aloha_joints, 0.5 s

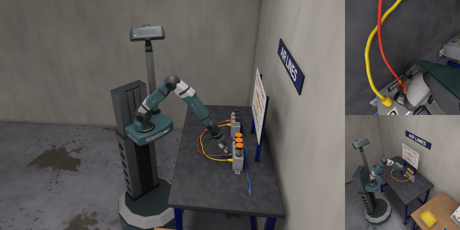R joints -31 34 109 2 -114, 589 278 50, 85 -13 -52, -31 67 -68, 4, tips 19 33 107, 20 58 107, 6 45 63. Torso joints 620. Base. Camera 1401 -788 1190, -67 52 -53, 63 77 -5
[-0.545, 0.592, 1.906, 0.035, -1.984, 0.04, 0.019, 0.033, 0.107, 0.020, 0.058, 0.107, 0.006, 0.045, 0.063, 0.620, 0.000, 0.000, 0.000]

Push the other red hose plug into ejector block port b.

[-0.546, 0.624, 1.837, 0.070, -1.983, 0.00, 0.022, 0.055, 0.094, 0.024, 0.037, 0.093, 0.006, 0.045, 0.063, 0.620, 0.000, 0.000, 0.000]
